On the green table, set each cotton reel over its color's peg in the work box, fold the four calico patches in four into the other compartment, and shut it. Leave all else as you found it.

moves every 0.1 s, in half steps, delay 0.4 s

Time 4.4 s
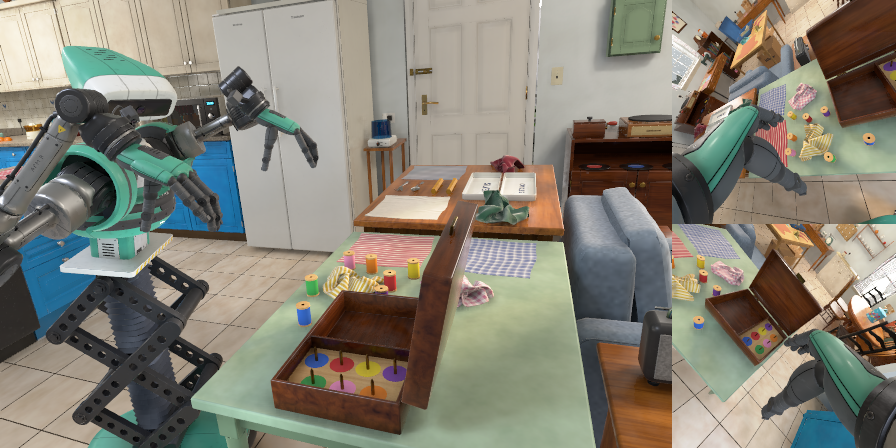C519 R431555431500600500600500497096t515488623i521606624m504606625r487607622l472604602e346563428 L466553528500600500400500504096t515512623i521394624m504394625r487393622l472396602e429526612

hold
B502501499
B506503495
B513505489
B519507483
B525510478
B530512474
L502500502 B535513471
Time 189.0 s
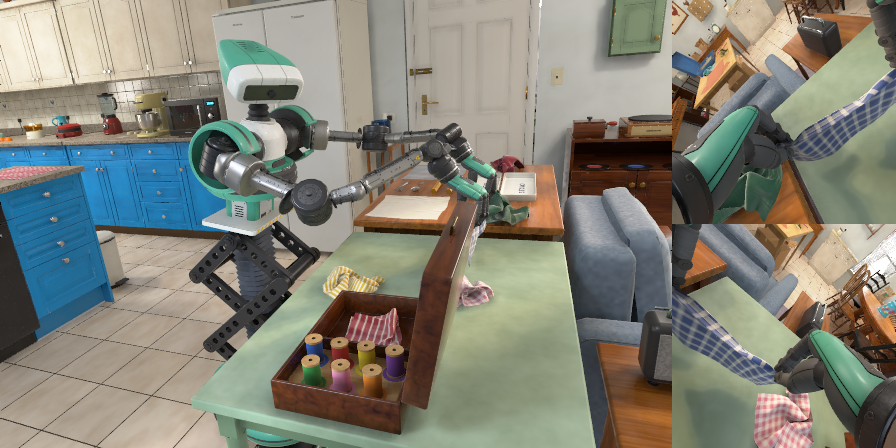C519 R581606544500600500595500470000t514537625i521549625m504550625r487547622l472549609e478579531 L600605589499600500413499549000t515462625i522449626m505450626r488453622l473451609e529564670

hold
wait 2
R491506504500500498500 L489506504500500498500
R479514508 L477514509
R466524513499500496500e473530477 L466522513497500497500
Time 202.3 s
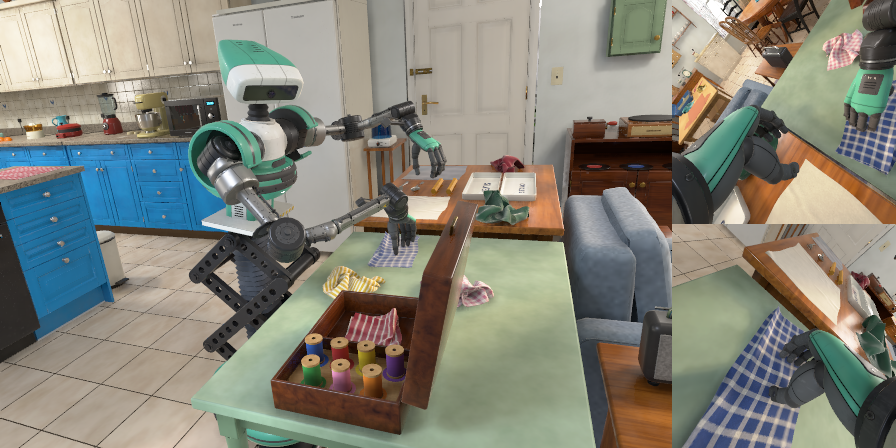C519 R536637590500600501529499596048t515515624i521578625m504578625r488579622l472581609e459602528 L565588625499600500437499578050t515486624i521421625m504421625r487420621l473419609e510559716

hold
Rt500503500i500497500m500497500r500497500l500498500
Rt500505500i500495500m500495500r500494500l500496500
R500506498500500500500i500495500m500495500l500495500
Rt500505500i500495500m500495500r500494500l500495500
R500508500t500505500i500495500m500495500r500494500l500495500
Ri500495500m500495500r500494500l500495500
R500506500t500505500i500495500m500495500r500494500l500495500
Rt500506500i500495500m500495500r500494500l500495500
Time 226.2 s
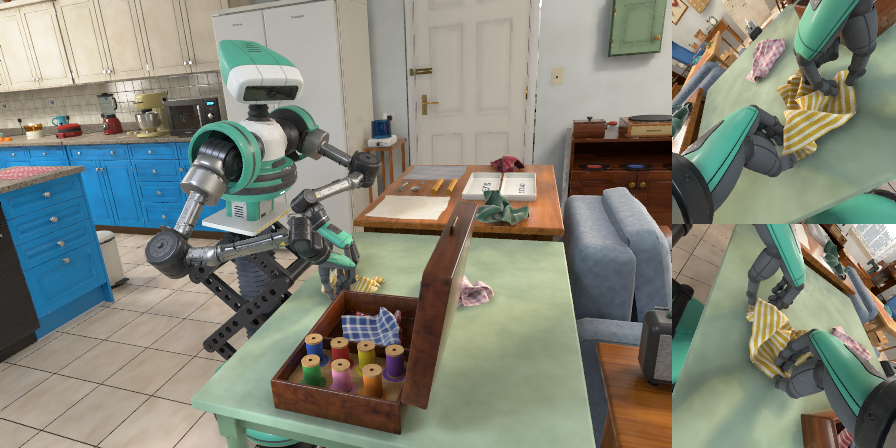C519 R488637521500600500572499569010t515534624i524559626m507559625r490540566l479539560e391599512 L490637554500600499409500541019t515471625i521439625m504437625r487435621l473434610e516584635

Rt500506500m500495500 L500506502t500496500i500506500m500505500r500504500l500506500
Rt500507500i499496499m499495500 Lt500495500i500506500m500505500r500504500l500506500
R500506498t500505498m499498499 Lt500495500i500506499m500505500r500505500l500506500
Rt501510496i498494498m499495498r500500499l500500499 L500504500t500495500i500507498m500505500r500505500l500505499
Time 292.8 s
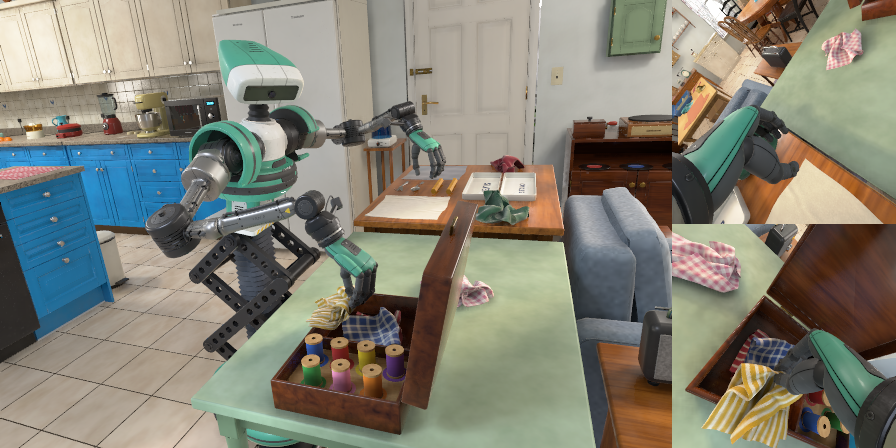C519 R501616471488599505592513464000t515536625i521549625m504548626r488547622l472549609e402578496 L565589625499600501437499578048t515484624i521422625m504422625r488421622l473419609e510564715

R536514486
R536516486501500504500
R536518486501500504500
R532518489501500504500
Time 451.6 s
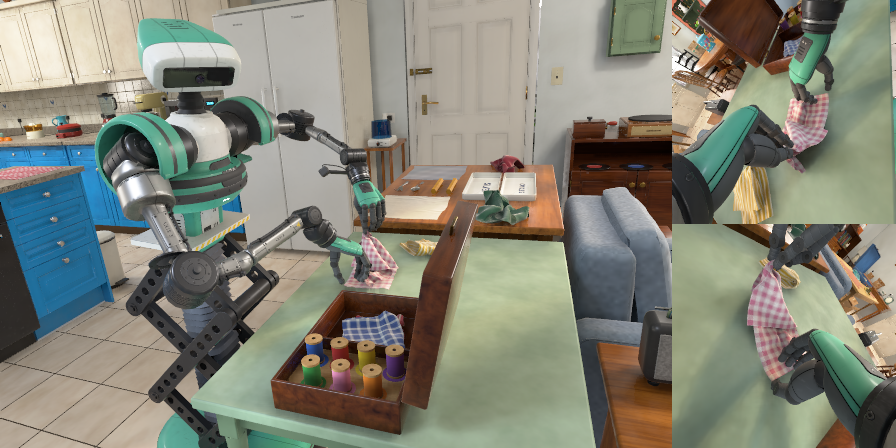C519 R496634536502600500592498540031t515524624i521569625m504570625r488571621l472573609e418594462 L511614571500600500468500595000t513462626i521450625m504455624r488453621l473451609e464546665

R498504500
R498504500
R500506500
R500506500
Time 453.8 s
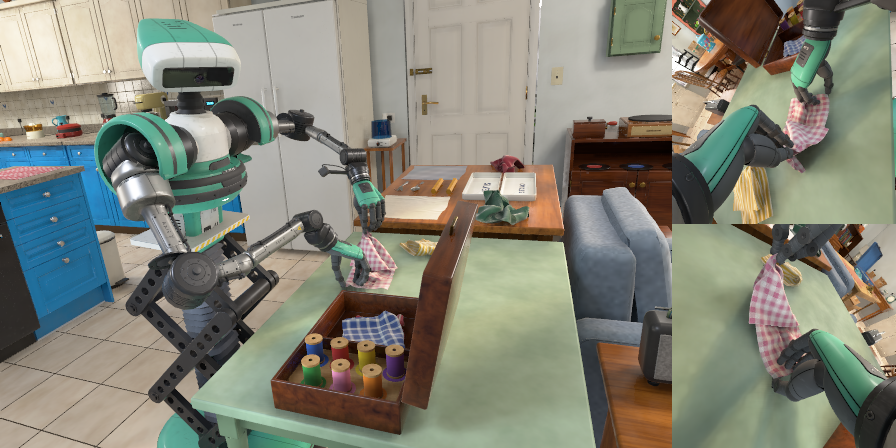C519 R496637537501600501592499540021t515528625i521564626m504565625r488566622l472568609e418595462 L511614571500600500468500595000t513462626i521450625m504455624r488453621l473451609e464546665

Rt501508499i500496500m500495500r500495500l500495500
Ri500496500m500495500r500495500l501495500
Rt500504500i500496500m500495500r500495500l501495500
Rt500504500i500495500m500495500r500495500l500495500
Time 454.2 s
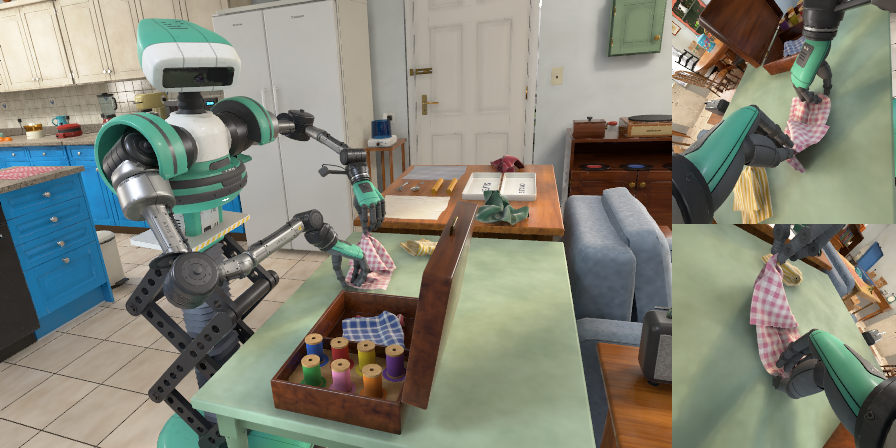C519 R496637537500600500592500540012t514531625i521558625m504558625r488559622l472561609e418595463 L511614571500600500468500595000t513462626i521450625m504455624r488453621l473451609e464546665

R498506498t500505500i500495499m500495500r500495500l500495500
Rt500506500i500495499r500496500l500496500
Rt500505499i500497499m500499499
Rt501509497i499494498m500497498
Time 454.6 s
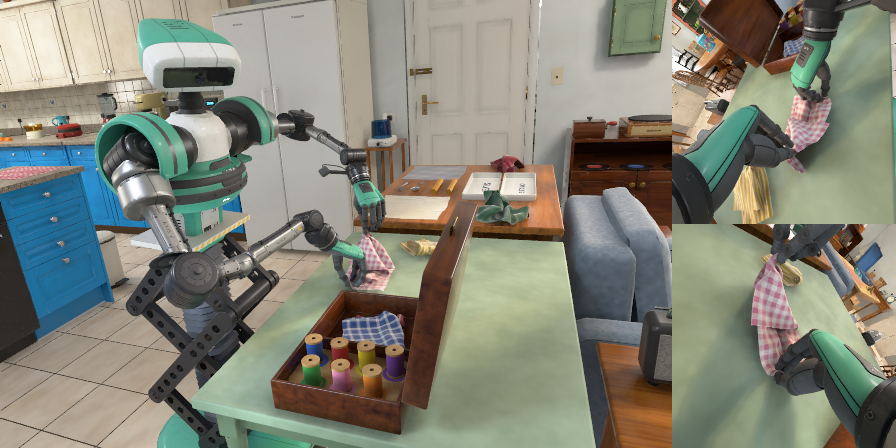C519 R497637537501600500592499540000t515538624i521553625m504552625r487553622l473555609e418595463 L511614571500600500468500595000t513462626i521450625m504455624r488453621l473451609e464546665

Rt501514495i499491497m501495498
hold
hold
Rt501515495
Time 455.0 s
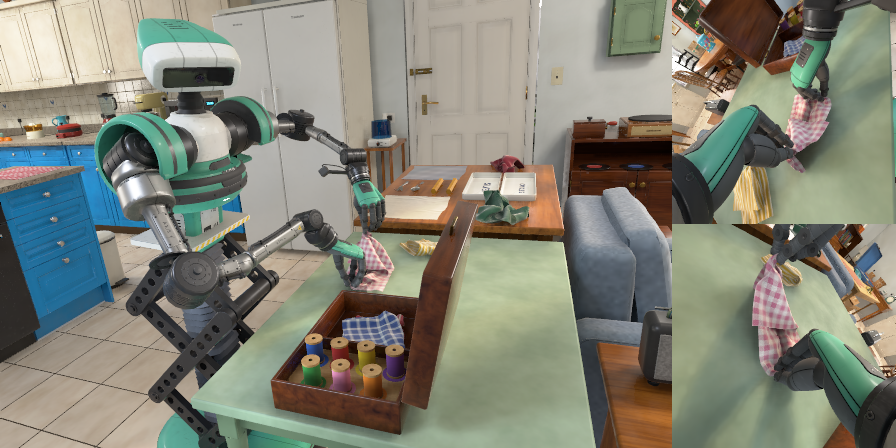C519 R496637537501600500592499540000t515539626i522551626m504550626r487548622l472549609e418595463 L511614571500600500468500595000t513462626i521450625m504455624r488453621l473451609e464546665

R498506498i498492497
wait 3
R499494496500502502500
R499482494500506502500
R501472494500508500500
R501468494500508500500
R499466494500508502500
R499470494500508502500
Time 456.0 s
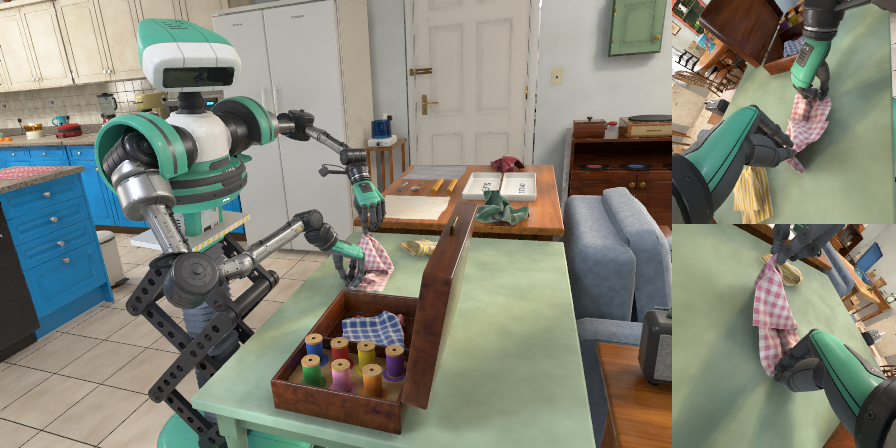C519 R496637537500600500592500540000t515539625i521551626m504549626r487547622l472549609e418595462 L511614571500600500468500595000t513462626i521450625m504455624r488453621l473451609e464546665

R500482498
hold
hold
hold
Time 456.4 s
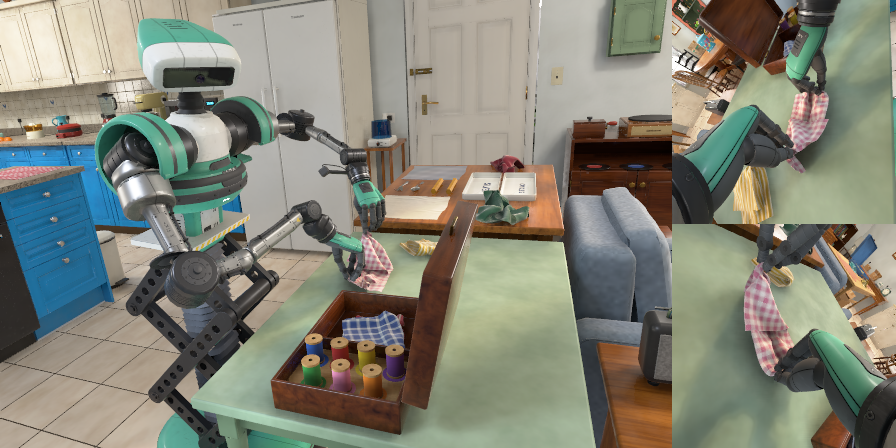C519 R496631535500600500594500534000t515539625i521551626m504549626r487547622l472549609e419594462 L511614571500600500468500595000t513462626i521450625m504455624r488453621l473451609e464546665

hold
hold
hold
R501490494500502500500 L504494499500496500500
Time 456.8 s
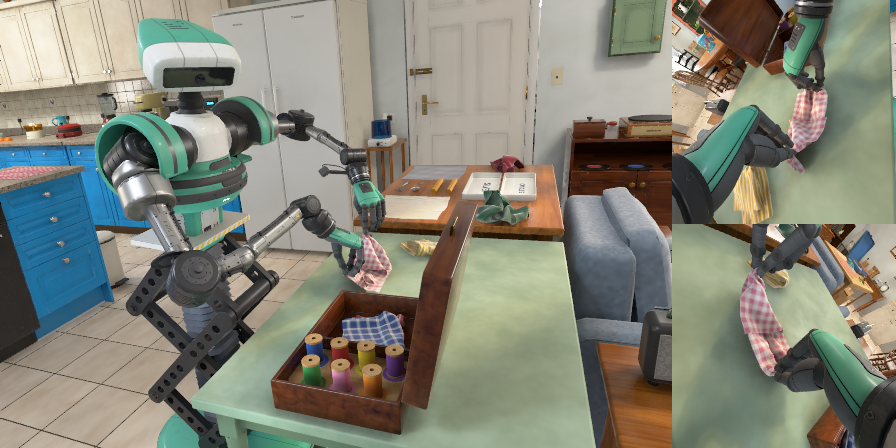C519 R496628535499600500595500532000t515539625i521551626m504549626r487547622l472549609e420594462 L511614571500600500468500595000t513462626i521450625m504455624r488453621l473451609e464546665

R502480489500506500500 L509488496500490500500
R501472485500508500500 L513480495500486500500
R500466482500508500500 L517476494500482500500
R502462479500510500500 L519474494500482500500
R502462479500510500500 L519474494500482500500
R504464481500510500500 L520476496500480500500
R506462480500512500500 L519478494500480500500
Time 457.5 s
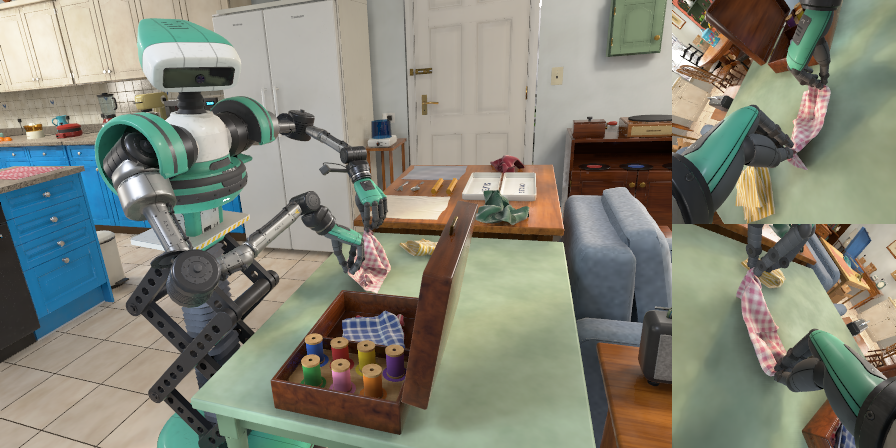C519 R497625533499600500596500529000t515539625i521551626m504549626r487547622l472549609e420593462 L513611570500600500463500593000t513462626i521450625m504455624r488453621l473451609e464546665

R510464479498512500500 L517480494500480500500
R514464479498512500500 L517480494500482500500
R517466482500512500500 L519480492500482500500
R519466482500512500500 L519482492502482498500
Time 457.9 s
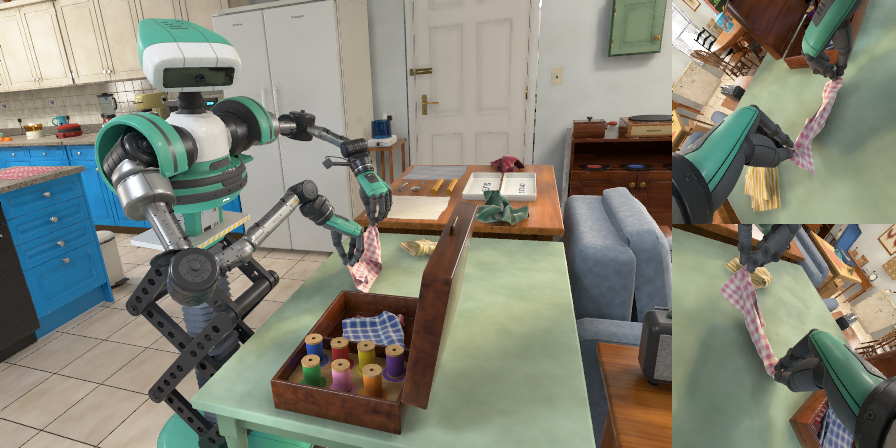C519 R497617529500600501598500522000t515539625i521551626m504549626r487547622l472549609e421592460 L517606569500600500450500587000t513462626i521450625m504455624r488453621l473451609e465547664

R521468481500514500500e520484500 L517484492502480498500
R523470481500514500500 L517484494500480500500
R523468483500514500500 L517484494500480500500
R523468483500512500500 L517484494500482500500
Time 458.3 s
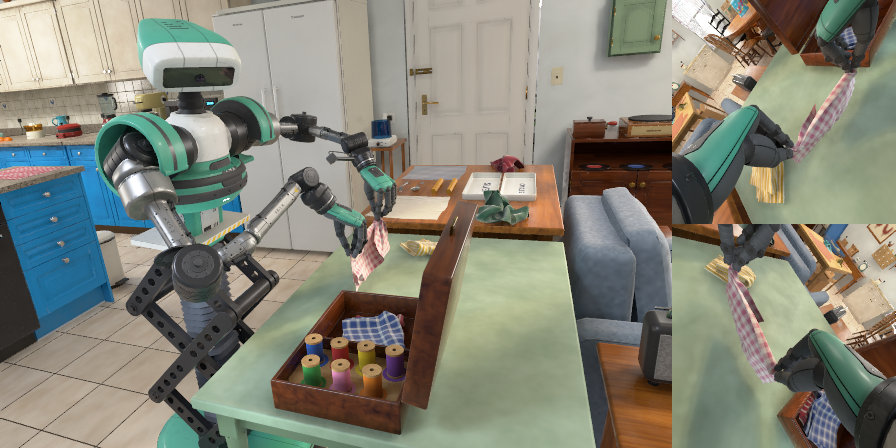C519 R500610524500600500599500513000t515539625i521551626m504549626r487547622l472549609e424590460 L521602568500600500439500579000t513462626i521450625m504455624r488453621l473451609e467549662

R521472483500512500500 L515484493500484500500
R519474484500510500500 L515486495500484500500
R514480489500508500500 L511490496500488500500
R510486492500506500500 L507494496500492500500
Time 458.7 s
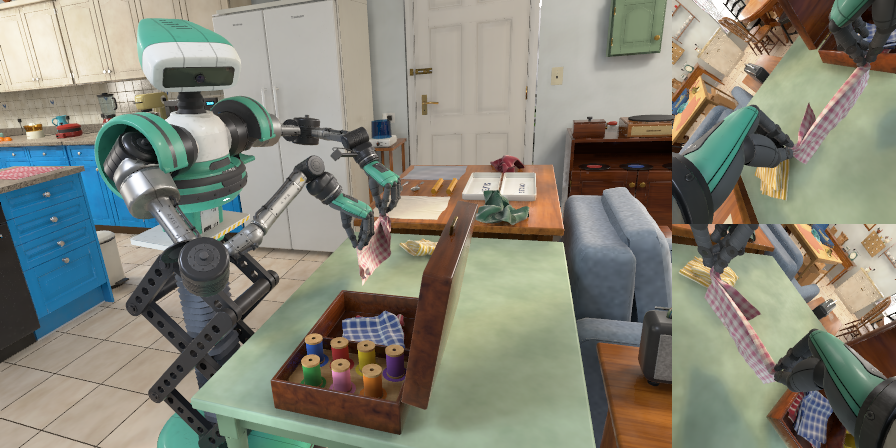C519 R505603521500600500600500503000t515539625i521551626m504549626r487547622l472549609e428587461 L525599567500600500428500569000t513462626i521450625m504455624r488453621l473451609e470551660

L503496497
R502496498
hold
hold
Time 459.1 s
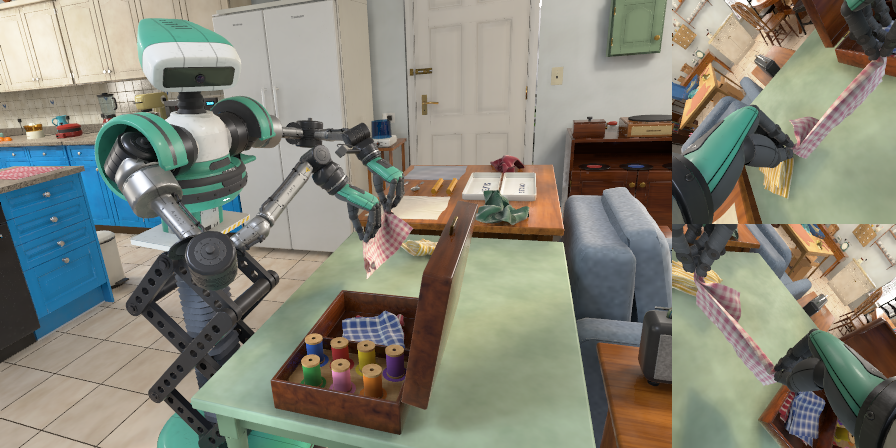C519 R509598518499600501600501496000t515539625i521551626m504549626r487547622l472549609e431585462 L528596565500600500421500561000t513462626i521450625m504455624r488453621l473451609e472554658

hold
hold
hold
hold
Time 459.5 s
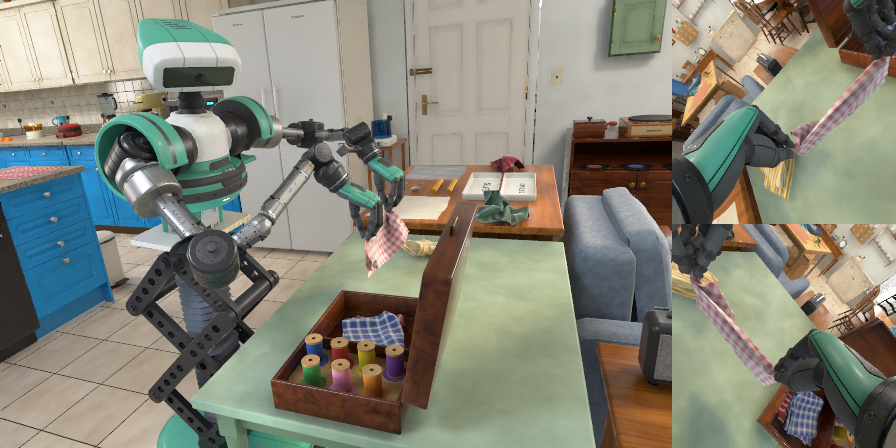C519 R510597517499600501600501495000t515539625i521551626m504549626r487547622l472549609e432584462 L529596565500600500420500560000t513462626i521450625m504455624r488453621l473451609e473554657

hold
hold
R502500500 L502500500500498500500
R511500496500502498500 L511502496500496498500
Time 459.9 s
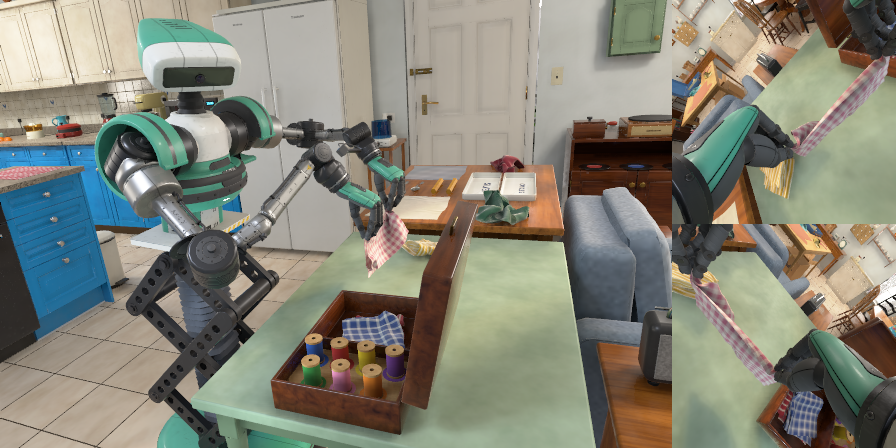C519 R510597517499600501600501495000t515539625i521551626m504549626r487547622l472549609e432584462 L529596565500600500420500560000t513462626i521450625m504455624r488453621l473451609e473554657

R524502489497502497500 L524504489499494496500
R539506482497502497500 L537506482499492496500
R548508477499500494500 L549510479497490497500
R552508475499500494500 L554510476497490495500e526522466
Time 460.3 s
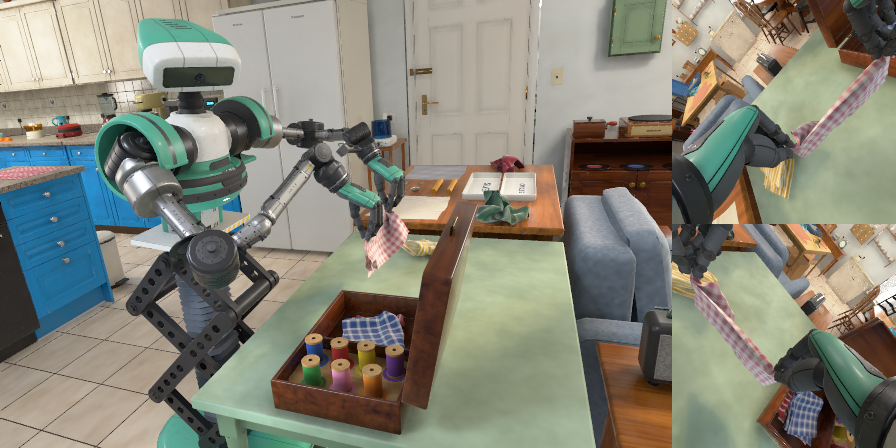C519 R510597517499600501600501495000t515539625i521551626m504549626r487547622l472549609e432584462 L529596565500600500420500559000t513462626i521450625m504455624r488453621l473451609e473554657

R552508475499502494500 L554510476496488493500e525520464
R552506475499502494500 L552508477496488493500e523520464
R552508475496502493500 L552510477497488495500
R553508472496502493500 L552510477497490495500
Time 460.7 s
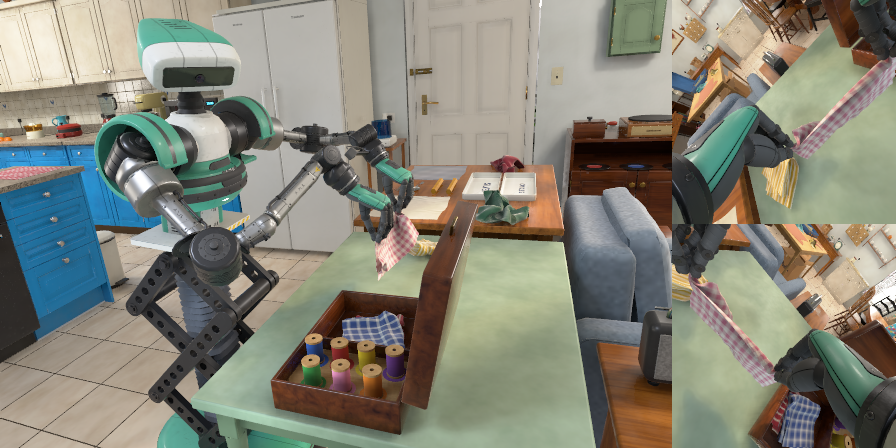C519 R517598514502600499600498494000t515539625i521551626m504549626r487547622l472549609e433583462 L536597562502600499416502555000t513462626i521450625m504455624r488453621l473451609e476559652

R554508474499502494500 L552510477497488495500
R552508475499502494500 L552510477498488492500
R548510476496502493500 L550512477498488492500
R531522483 L534522485497490495500
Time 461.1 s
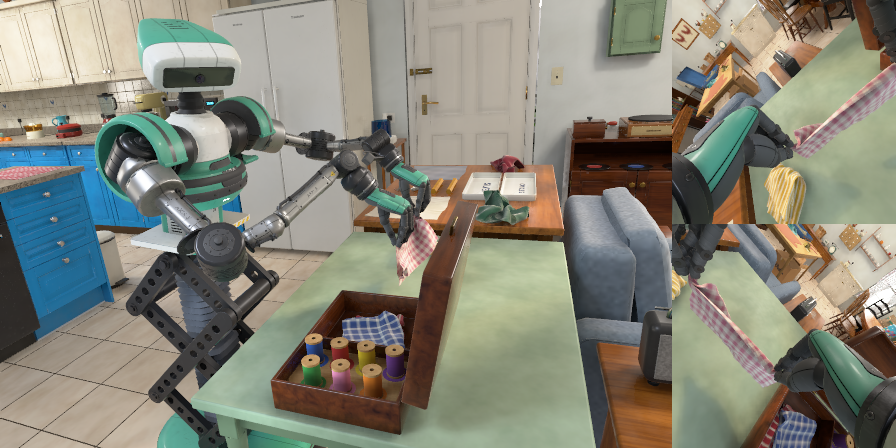C519 R528600508506600498600494493000t515539625i521551626m504549626r487547622l472549609e436581463 L548599557506600497412507548000t513462626i521450625m504455624r488453621l473451609e482563644

R511534494499500494500 L511534494497492495500
R485540505 L485540505
R466540511e473522487 L466538513500498498500
R456538515 L457538517
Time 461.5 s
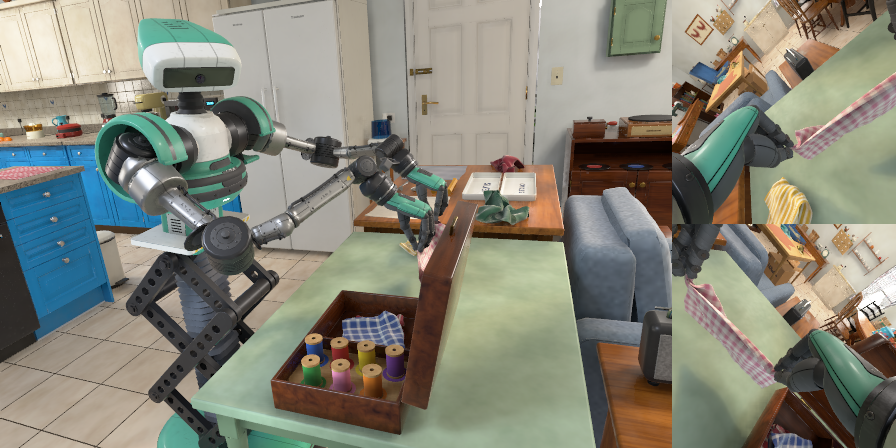C519 R540602503510599496599490491000t515539625i521551626m504549626r487547622l472549609e440579466 L559602552511599496409511540000t513462626i521450625m504455624r488453621l473451609e486567635

R457538517 L455538518
R457540517 L457540517
R457540517 L459540517
R457540517 L457540517
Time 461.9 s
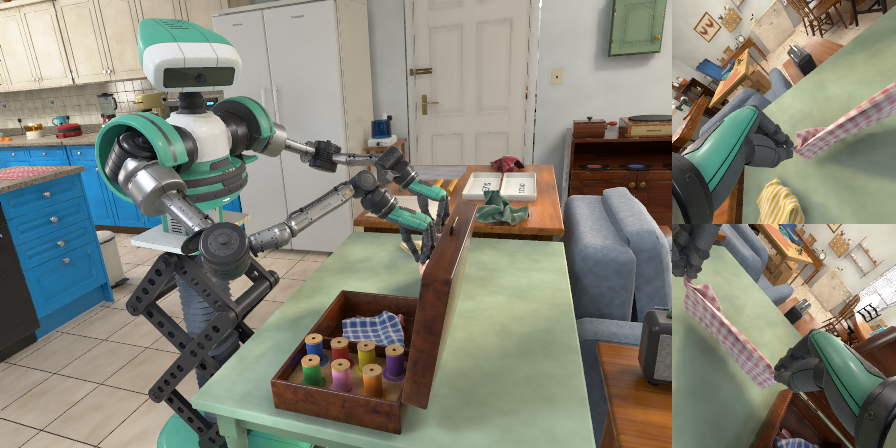C519 R538610503512599496599487491000t515539625i521551626m504549626r487547622l472549609e436582465 L558609552513599495408514536000t513462626i521450625m504455624r488453621l473451609e484570636

R456538515 L457538517e479496527
R455536518 L455536518e481494526
R453532520 L453532520e479494527
R451528519 L449526521e477492527
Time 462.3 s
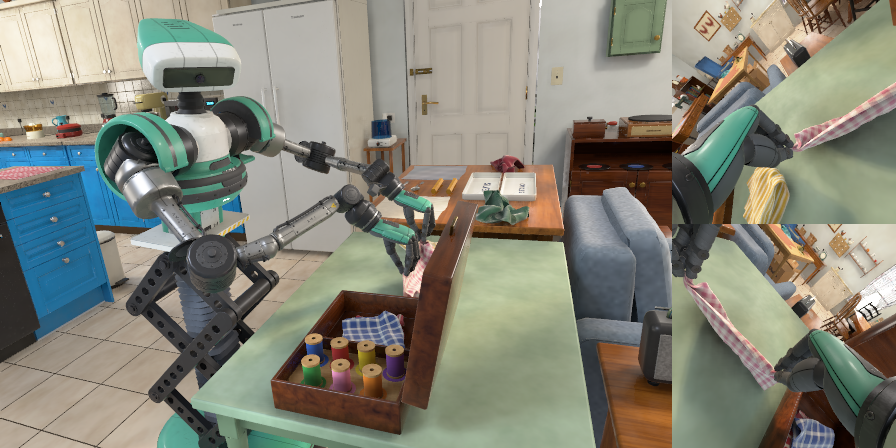C519 R529618507513599496599487491000t515539625i521551626m504549626r487547622l472549609e429588463 L549618555513599495408514536000t513462626i521450625m504455624r488453621l473451609e478572643

R449520519 L447520521
R445518522 L445518522
R445516522 L445516522
R447514521e472510494 L447514521
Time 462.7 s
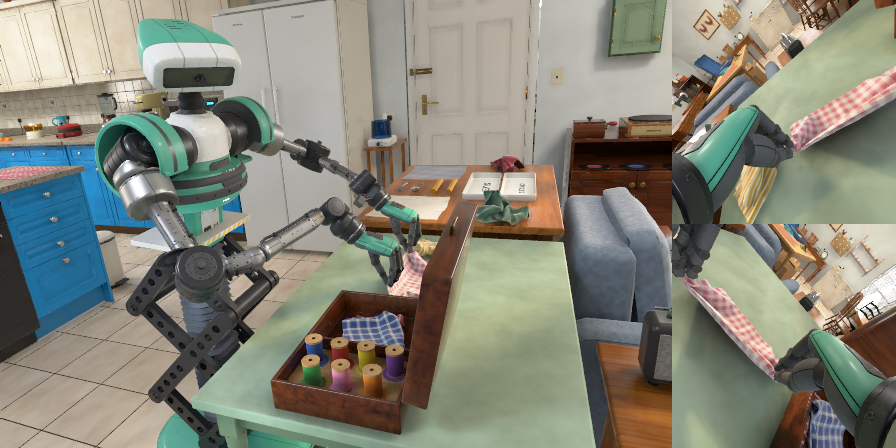C519 R520626511513599496599487491000t515539625i521551626m504549626r487547622l472549609e422592462 L539626559513599495408514536000t513462626i521450625m504455624r488453621l473451609e474571648

R447516519498500500500e474508493 L447514521
R451514519 L449514519
R455512518 L455512518
R466510513 L466510513
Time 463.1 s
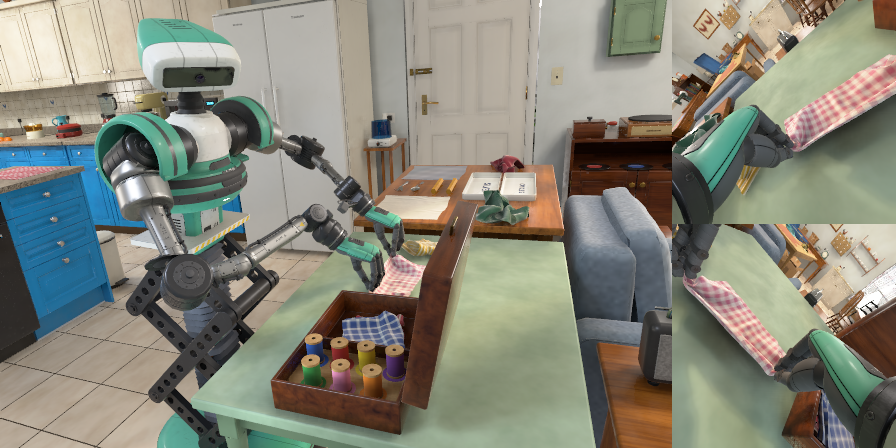C519 R508630515513599496599487491000t515539625i521551626m504549626r487547622l472549609e415596462 L528629564513599494408514536000t513462626i521450625m504455624r488453621l473451609e469568654

R475508509 L475508509
R487504505 L487504505
hold
hold
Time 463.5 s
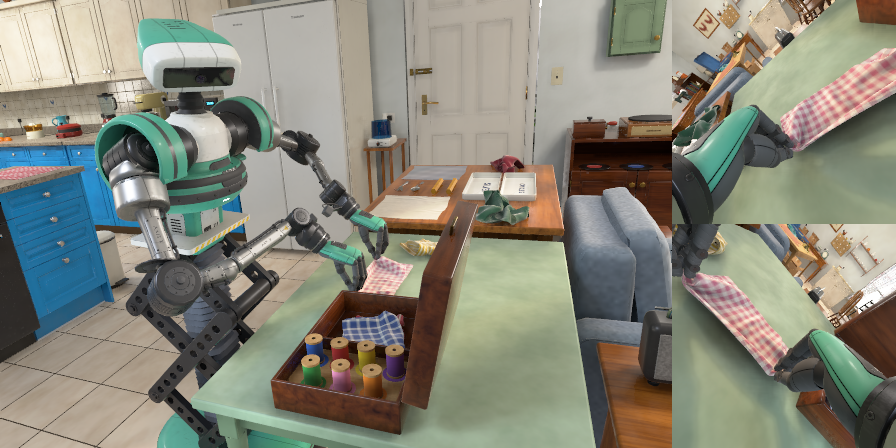C519 R498633519513599495599487491000t515539625i521551626m504549626r487547622l472549609e410597461 L517632568513599494408514536000t513462626i521450625m504455624r488453621l473451609e465564659

hold
hold
hold
hold
Rt501512496i500494498m500497498r500501500l500502500 Lt503486496i500506498m500499500r499498500l499498500
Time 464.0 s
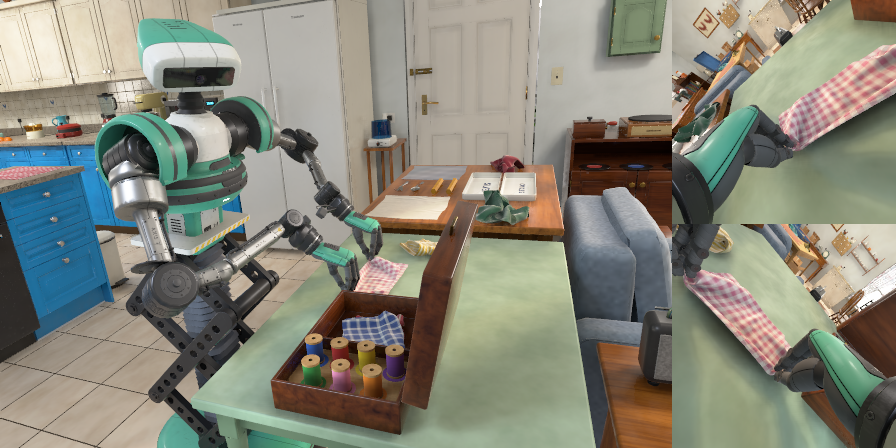C519 R494634520512599495599487492000t515539625i521551626m504549626r487547622l472549609e408598461 L514633569513599494408514536000t513462626i521450625m504455624r488453621l473451609e464563660

Rt501503498i500503500m500506499r499509501l498508501 Lt502496498i500497500m500491501r499491501l499495500
Rt500492499i500509499m500515499r500516500l499516501 Lt502507499i500487501m500486501r500484501l499484501
Rt500488499i500516500m500512499r500517500l500516500 Lt502512499i500484501m500485501r500482501l500483500
Rt500488500i500516500m500511500 Li500486498m500487500r500489499
Ri500509500l501506499 Li500493499m500492500r500495499l501494499
Rt500498500
hold
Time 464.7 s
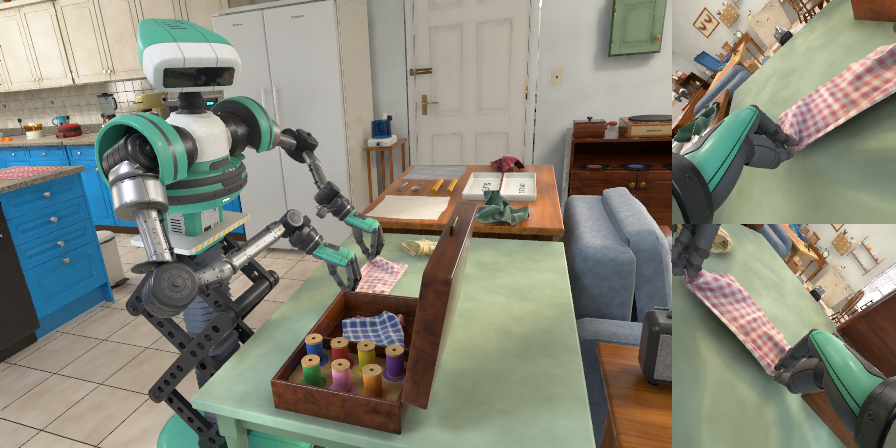C519 R495634520512599495599487492001t515538624i521553626m504556625r487556622l471558610e408598461 L514633569513599494408514536001t514462625i521446627m504446625r487444622l471444610e464563660

hold
hold
hold
hold
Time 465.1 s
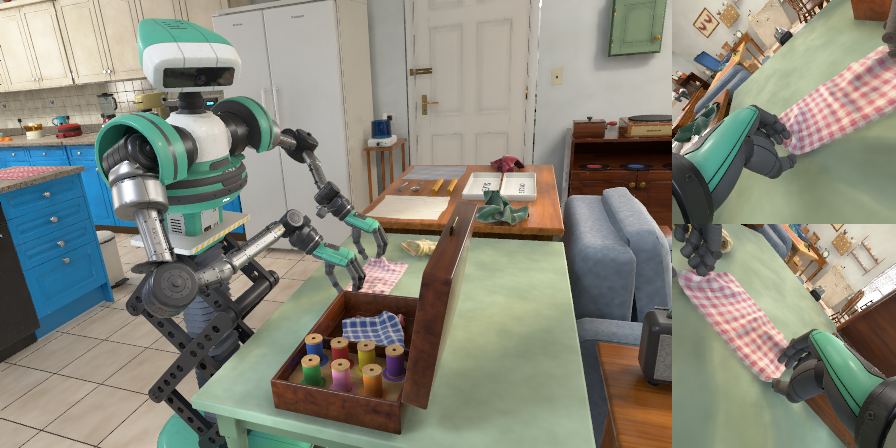C519 R495634520512599495599487492025t515527624i521567626m504566625r487567622l472569609e408598461 L514633569513599495408514536025t515473624i521433626m504433625r487433621l472431609e464563660

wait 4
R492502502503504505500 L493500504504502507500
R485504505507506513500 L487502507507504515500
R477504509509506523500 L482504510511506522500
R471502508510506529500 L478502513512508530500
R475492507512506528500 L478492513511510530500
R481480506511502524500 L482480510508510527500
R488470502508498519500e522490497 L487468505507512521500
